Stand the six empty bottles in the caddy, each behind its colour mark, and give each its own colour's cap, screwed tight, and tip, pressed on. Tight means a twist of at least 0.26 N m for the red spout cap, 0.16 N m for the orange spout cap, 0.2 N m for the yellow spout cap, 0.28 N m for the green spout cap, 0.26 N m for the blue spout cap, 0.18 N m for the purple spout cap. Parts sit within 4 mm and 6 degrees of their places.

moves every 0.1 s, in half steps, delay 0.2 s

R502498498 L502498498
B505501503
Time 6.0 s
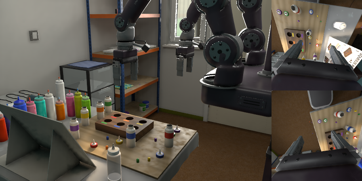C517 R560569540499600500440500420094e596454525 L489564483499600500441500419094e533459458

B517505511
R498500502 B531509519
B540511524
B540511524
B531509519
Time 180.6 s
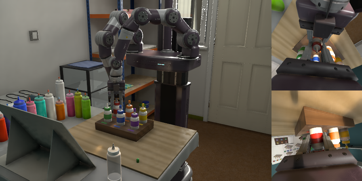C517 R472629566508555417600500509041e456532601 L472618567499600500600501498033e507501575

L504502501500618500500
L504502501500618498500
L504502501500618498500
L504502501502618500500
L504502501502618500500
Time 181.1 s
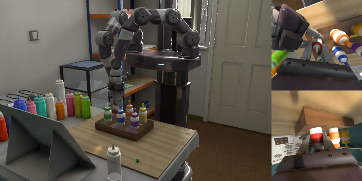C517 R472629566508555417600500509041e456532601 L472618567500600500543500410033e507501575

L504502501500618500500
L504502501500618500500
L504502501500618498500
L504502499500620498500
L504502499502620500500
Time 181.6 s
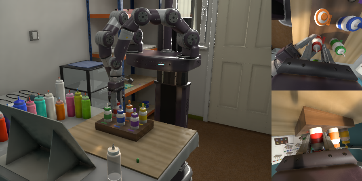C517 R472629566508555417600500509041e456532601 L472619567499600500438500421033e507501575

L504502499502618500500
L504502501500618500500
L502502500500618500500
L502502500500618500500
L502502498500618500500
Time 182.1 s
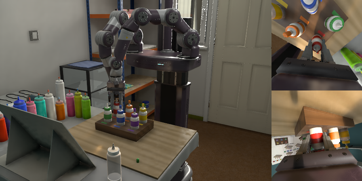C517 R472629566508555417600500509041e456532601 L472619567500600500402500521033e507501575

L502502498500592500500
L502502500500544500500
L502502500500512500500
hold
hold
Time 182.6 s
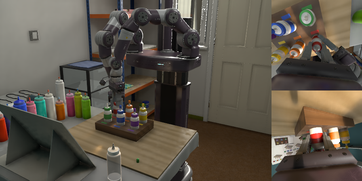C517 R472629566508555417600500509041e456532601 L472619567500600500451500587033e507502576

L502502500500500500514
L502502500500500500510
hold
hold
L504498501500474500500
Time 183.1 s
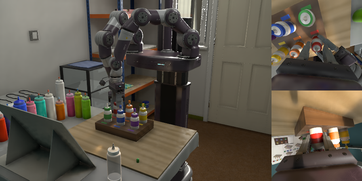C517 R472629566508555417600500509041e456532601 L472619567500600500452500588043e507502576

L504496501500428500500
L502496498500396500500
L502498498500386500500
L502498500498386500500
L502498502498386500500
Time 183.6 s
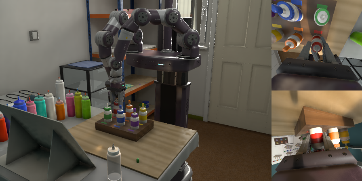C517 R472629566508555417600500509041e456532601 L472619567500600500412500547043e507502575

L502498502498386500500
L504498501500384500500
L502498498500384500500
L502500498498386500500
L502500500498386500500
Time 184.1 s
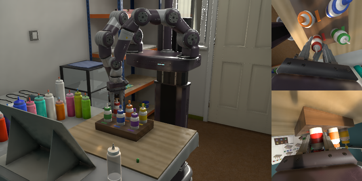C517 R472629566508555417600500509041e456532601 L472619567500600500418500443043e507502575

L504498503500386500500
L502498500500386500500
L502498500500384500500
L502498500498384500500
L504498501498386500500
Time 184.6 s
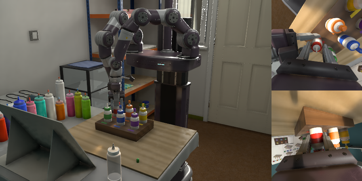C517 R472629566508555417600500509041e456532601 L472619567500600500512500401043e507502575

L504498501500386502500
L502498500500386502500
L502498500500386500500
L502500500500386500500
L502500500500410500479
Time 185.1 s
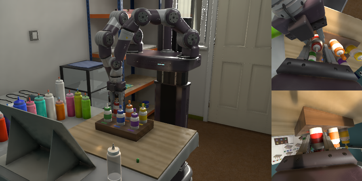C517 R472629566508555417600500509041e456532601 L472619567500600500593500464043e507502575

L502498500500456500500
hold
hold
L502498500500528500500
R502500500 L502498500500574500500
